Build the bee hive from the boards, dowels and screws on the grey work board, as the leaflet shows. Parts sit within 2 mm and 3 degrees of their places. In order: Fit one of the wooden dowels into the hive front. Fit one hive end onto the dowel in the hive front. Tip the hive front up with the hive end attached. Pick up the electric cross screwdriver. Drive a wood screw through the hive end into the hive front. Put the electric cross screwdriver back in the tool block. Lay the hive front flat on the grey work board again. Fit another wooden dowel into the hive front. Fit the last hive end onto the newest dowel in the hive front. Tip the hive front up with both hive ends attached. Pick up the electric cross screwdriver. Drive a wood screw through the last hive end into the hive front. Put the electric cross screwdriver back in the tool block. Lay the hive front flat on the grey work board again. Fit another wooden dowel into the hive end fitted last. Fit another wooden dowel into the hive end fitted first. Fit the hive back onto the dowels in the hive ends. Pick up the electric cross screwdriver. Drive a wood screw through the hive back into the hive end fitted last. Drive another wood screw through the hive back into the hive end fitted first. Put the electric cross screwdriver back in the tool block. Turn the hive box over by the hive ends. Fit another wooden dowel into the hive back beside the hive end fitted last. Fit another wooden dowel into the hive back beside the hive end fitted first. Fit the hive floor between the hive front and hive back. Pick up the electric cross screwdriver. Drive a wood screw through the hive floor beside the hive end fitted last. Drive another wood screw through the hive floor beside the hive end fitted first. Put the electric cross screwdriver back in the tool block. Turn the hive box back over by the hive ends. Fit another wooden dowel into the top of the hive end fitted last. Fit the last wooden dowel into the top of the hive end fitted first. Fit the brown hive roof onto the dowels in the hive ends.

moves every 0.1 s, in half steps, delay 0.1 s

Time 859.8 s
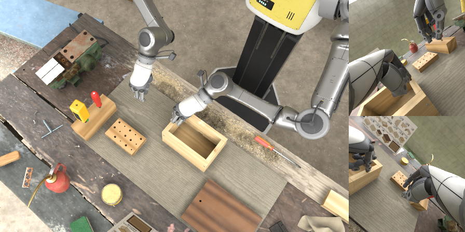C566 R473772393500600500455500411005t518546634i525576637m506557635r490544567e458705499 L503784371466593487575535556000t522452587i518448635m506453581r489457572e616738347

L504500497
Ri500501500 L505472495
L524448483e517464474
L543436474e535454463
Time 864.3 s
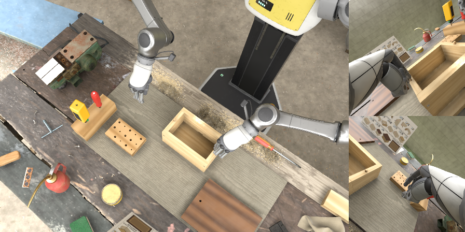C566 R472773392499600500455500411008t518545634i525582637m506557635r490544567e458705499 L542784339468594487575533557000t522452587i519448634m506453581r489457572e662727337

L502534500
L504540499
L505536493
L505530495i500499500e496508503
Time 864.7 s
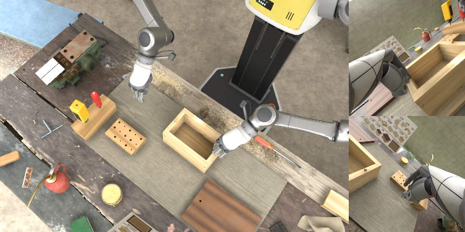C566 R472773393499600500455500411008t518545634i525582637m506557635r490544567e458705499 L542786340467594487575534556000t522452587i519449634m506453581r489457572e661730338

L505520495
L505504493i500498501
L505478495i500499500
L509452495i499497501
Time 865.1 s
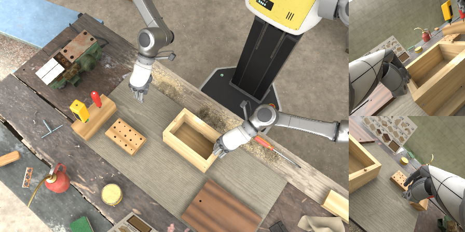C566 R472773393499600500455500411008t518545634i525582637m506557635r490544567e458705499 L542786340468594487575534556000t522453587i519450634m506453581r489457572e661729337

L526434484i499497501e522442483
L543436472i499498501
L541454472
L528474482
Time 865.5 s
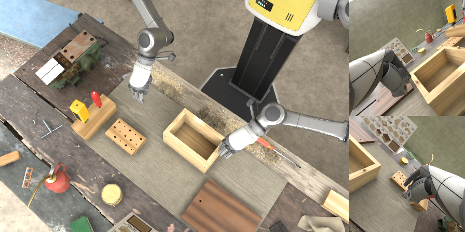C566 R472772392499600500455500411008t518545634i525582637m506557635r490544567e458705499 L548773335468594487575533557000t522452587i518448635m506453581r489457572e669716335

L513490490
hold
hold
hold
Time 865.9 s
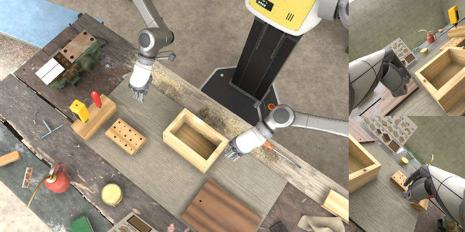C566 R472773392499600500455500411008t518545634i525582637m506557635r490544567e458705499 L550772333468594487575533557000t522452587i518448635m506453581r489457572e671715335

L486510514
L471522524
L469528524
L474528520500500500500
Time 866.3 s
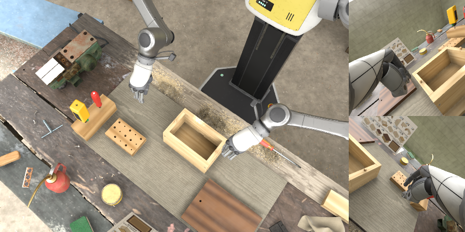C566 R472773392499600500455500411008t518545634i525582637m506557635r490544567e458705499 L546775336468594488575533557000t522452587i518448635m506453581r489457572e665720335

L485526512e480520503
L497520504
L502510502
hold
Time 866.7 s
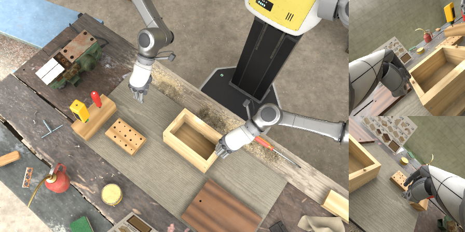C566 R472773392499600500455500411008t518545634i525582637m506557635r490544567e458705499 L543780338468594488575533557000t522452587i518448635m506453581r489457572e663724336

L502500502
hold
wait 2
L503506504
L504512503500500502500
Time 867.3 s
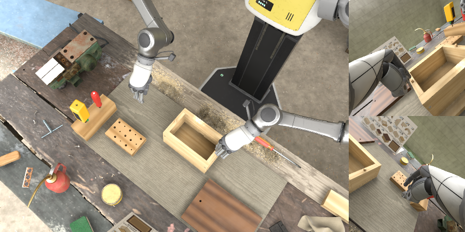C566 R472773392499600500455500411008t518545634i525582637m506557635r490544567e458705499 L543781338468594488575533557000t522452587i518448635m506453581r489457572e663724336

L504514503
L502514502
L500514502
L502516502i500501500
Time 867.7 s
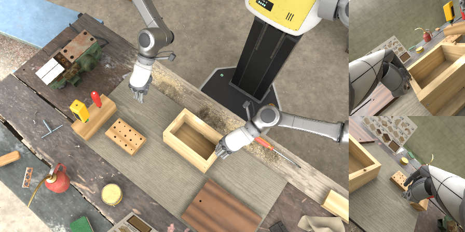C566 R472772392499600500455500411008t518545634i525582637m506557635r490544567e458705499 L544784338467594488575534557000t522452587i519448634m506453581r489457572e663727337

L502522500
L502526500
L502528500502500498500
hold
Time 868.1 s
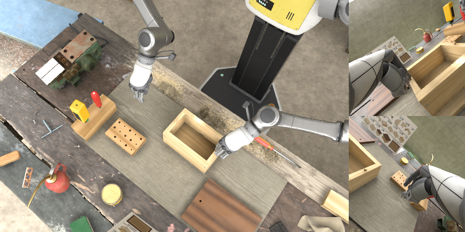C566 R472772393499600500455500411008t518545634i525582637m506557635r490544567e458705499 L543784338466593487575535556000t522452587i519449634m506453581r489457572e663728337

hold
L506532497i500499500
L505538495
L507542493i500498501
L509546491
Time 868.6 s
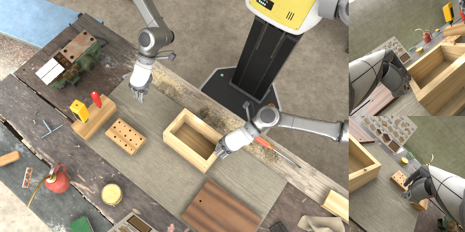C566 R472772393499600500455500411008t518545634i525582637m506557635r490544567e458705499 L543784338466593487575535556000t522453587i519450634m506453581r489457572e663728338

L509548491
Li499498501
hold
hold
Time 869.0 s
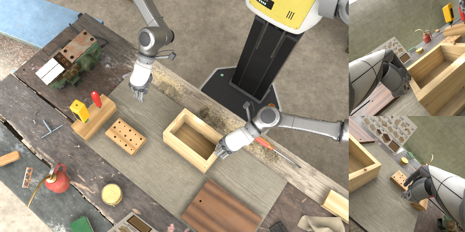C566 R472772393499600500455500411008t518545634i525582637m506557635r490544567e458705499 L543784338465593487575536556000t522452587i519449634m506453581r489457572e664729338

L507534493e494504501
L509506493e497488494
L507494493
L506482497
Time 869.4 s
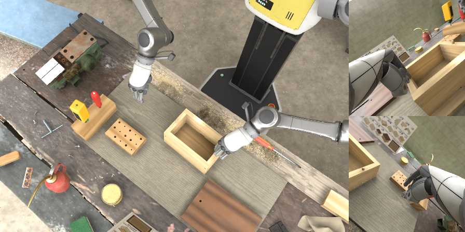C566 R472773392500600500455500411008t518545634i525582637m506557635r490544567e458705499 L543786338467594488575534556000t522452587i519449634m506453581r489457572e663727337

L504464501i500499500
L508450501
L526446486
L542450470e539442491
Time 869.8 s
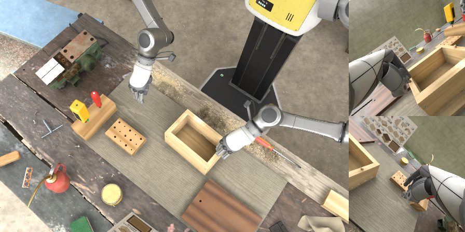C566 R472772392499600500455500411008t518545634i525582637m506557635r490544567e458705499 L545778337467594488575533557000t522452587i519448634m506453581r489457572e666721335

L539464471
L524480481
L511492492
L504496499
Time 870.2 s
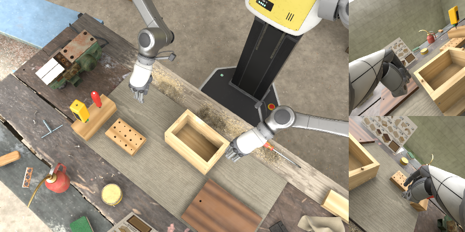C566 R472772392499600500455500411008t518545634i525582637m506557635r490544567e458705499 L552772332467594488575533557000t522452587i519448634m506453581r489457572e672714335

hold
hold
Ri500501500
Rt501507499i501511500m500507503r500499501
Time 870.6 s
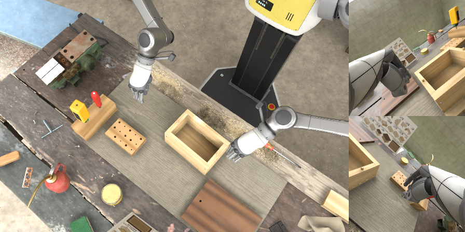C566 R472773392499600500455500411008t518545634i525582637m506557635r490544567e458705499 L552771332468594488575533557000t522452587i519448634m506453581r489457572e672714335

Rt505525493i502535494m501532508r500496516
Rt510546478i503554483m500575499r497521552
Rt510548472i503555473m499589481r493576558
Rt508535475i501535478m497568473r492609524
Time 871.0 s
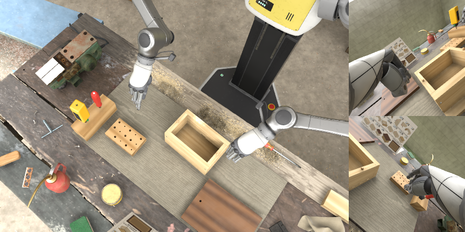C566 R472773392499600500455500411029t526586617i528635622m507628637r487563620e458705499 L552771332468594488575533557000t522452587i519448634m506453581r489457572e672714335

Rt504518485r495588491
Rt501504497i500507493m499510491
Rt499498501i497493507m500498501r500511491
Rt497486503i490460525m499453520r501480512
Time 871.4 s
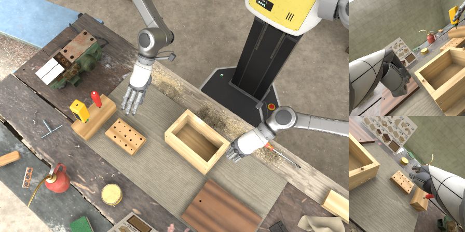C566 R472773392499600500455500411037t530602604i528650609m505659617r482651611e458705499 L552771332468594488575533557000t522452587i519448634m506453581r489457572e672714335

Rt495469495i490424530m500404503r504424514
Rt494454485i495414516m502399463r507396478
Rt495461484i499442502m503437449r506420449
Rt498479484i501466496r504467449
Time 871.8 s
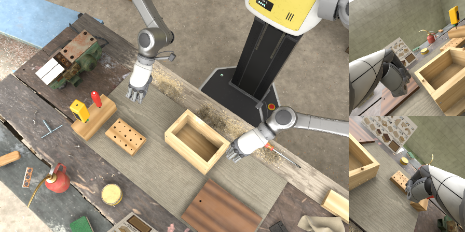C566 R472773392499600500455500411000t524563601i518576639m505554606r487557611e458705499 L552771332468594488575533557000t522452587i519448634m506453581r489457572e672714335

Rt500493492i501487497
Rt500497496i501494498m500499494r500500492
Rt500498498m500500495 B500501500
Rt500498498r500500498 B500508500
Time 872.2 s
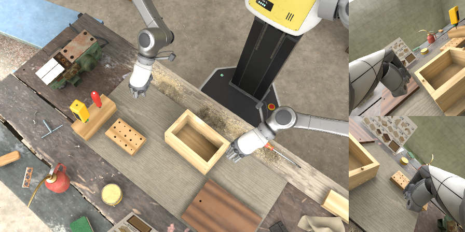C566 R472773392499600500455500411000t523549588i519552634m507547582r489543572e458705499 L552771332468594488575533557000t522452587i519448634m506453581r489457572e672714335

Rt500499498i500499500 B500521500
B500536499
B501547499
B501555500
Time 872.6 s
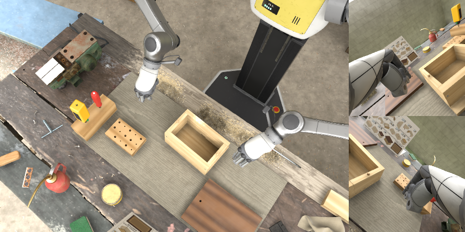C566 R480773386500600500455500411000t523548587i519552635m507547581r489543571e464705494 L559771326468594488576533557000t522452587i519448634m506453581r489457572e679714330

B500558500
B500557499
B501550499
B501540500
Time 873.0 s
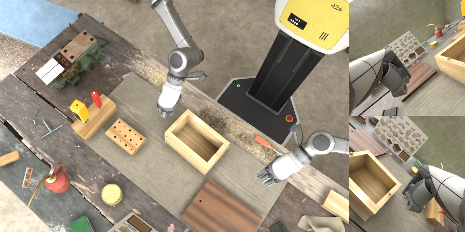C566 R503772369499600500455500411000t523548586i519551634m507547581r489543571e488705476 L582772308467594488575533557000t522452587i519448634m506453581r489457572e702714311

B500527500
B500513500
hold
hold
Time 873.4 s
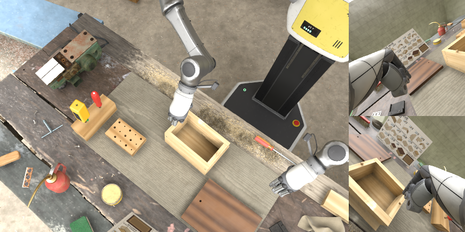C566 R508772364499600500455500411000t523548586i519551634m507547581r489543571e493705472 L588772303467594488575533557000t522452587i519448634m506453581r489457572e707714306

hold
hold
hold
hold
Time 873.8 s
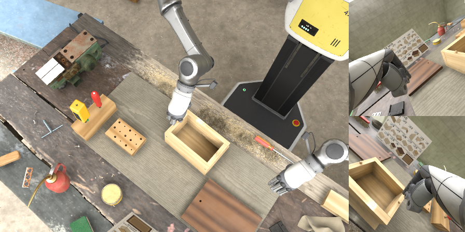C566 R507773365499600500455500411000t523548586i519551634m507547581r489543571e493705472 L587771304468594488575533557000t522452587i519448634m506453581r489457572e707714307

hold
hold
hold
R503512461495506493500 L489514463507494507500
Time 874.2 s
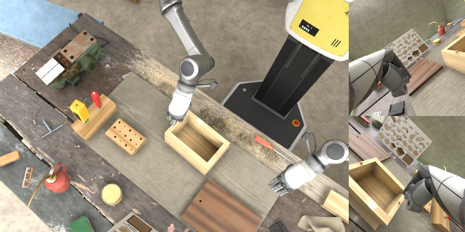C566 R508773365499600500455500411000t523548586i519551634m507547581r489543571e493705472 L587771304468594488575533557000t522452587i519448634m506453581r489457572e708714307

R505524419488510483500 L480532424514490514500
R505532400487512481500 L475542404518488518500
R505530400486514482500 L473540405518488518500e481546511
R505528402484514482500 L476538408516488518500e473546510
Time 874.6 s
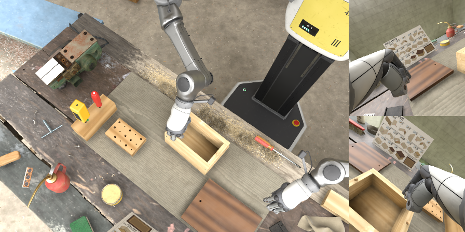C566 R509779345512599491447499415000t523548586i519551634m507547581r489543571e496715458 L581780286458591497567533567000t522452587i519448634m506453581r489457572e705722308

R506528406484514482500 L476536412517486520500
R506528406486514482500 L474536413517486520500
R506530406486514482500e538548424 L474538411516486518500
R506532404484514482500e542544424 L474540409516486518500
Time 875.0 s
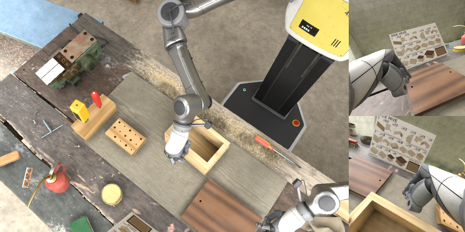C566 R510786323525595480439500421000t523548586i519551634m507547581r489543571e503725442 L574788266446584505556531577000t522452587i519448634m506453581r489457572e697733311

R505530402484514482500 L474540413514486518500
R506530404484514482500 L478548426512488515500
R506532408484514482500 L485556446509490511500
R506542423486514486500 L492546473
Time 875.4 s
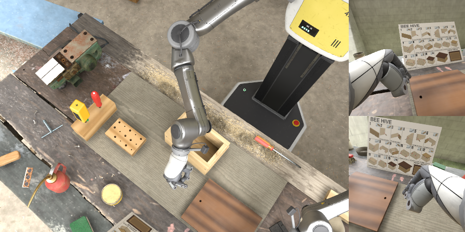C566 R512792304535588469433501426000t523548586i519551634m507547581r489543571e510731430 L569797251438578509548528583000t522452587i519448634m506453581r489457572e686741314

R504552441489510489500 L499532494
R504544469493506495500
R501528492 L501502504
R501514504
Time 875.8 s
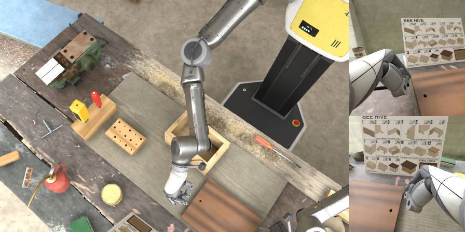C566 R513802292540583462429502430000t523548586i519551634m507547581r489543571e523738416 L569803249437577508546528584000t522452587i519448634m506453581r489457572e679747318

hold
hold
R500498502
hold
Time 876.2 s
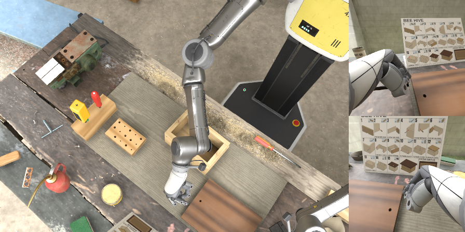C566 R513803293539584462429502430000t523548586i519551634m507547581r489543571e524739416 L569803249437577508545529584000t522452587i519448634m506453581r489457572e678747318

hold
hold
L501494504
hold
R503496504
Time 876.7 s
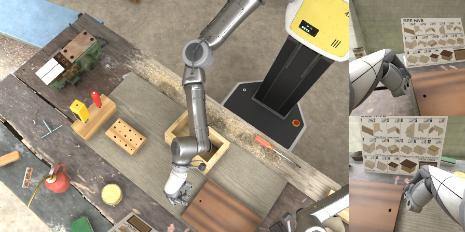C566 R513802292539584462428501430000t523548586i519551634m507547581r489543571e524739416 L569803249437577508545529584000t522452587i519448634m506453581r489457572e679747318

hold
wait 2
R501512504 L501512504500500502500
R503526504 L501526504
R503528504 L501526504
